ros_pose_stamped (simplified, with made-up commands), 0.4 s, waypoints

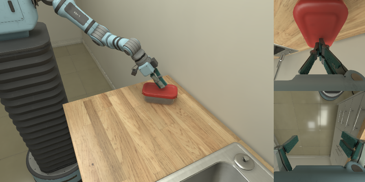R 553 -212 216, 0 0 -100, 0 100 0, 120. L 479 581 96, 36 50 -78, -81 58 -1, 0. Camera 1077 155 621, -71 35 -62, 44 90 1
right_pose: {position: {x: 0.5526, y: -0.2119, z: 0.2164}, orientation: {x: 0.000, y: -1.000, z: 0.000, w: 0.000}}
right_gripper: {position: 0.1200}
left_pose: {position: {x: 0.4789, y: 0.5813, z: 0.0957}, orientation: {x: -0.433, y: 0.839, z: 0.148, w: 0.293}}
left_gripper: {position: 0.0000}

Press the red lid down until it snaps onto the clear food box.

right_pose: {position: {x: 0.5529, y: -0.2119, z: 0.2161}, orientation: {x: 0.000, y: -1.000, z: 0.000, w: 0.000}}
left_pose: {position: {x: 0.4788, y: 0.5813, z: 0.0789}, orientation: {x: -0.433, y: 0.840, z: 0.147, w: 0.293}}
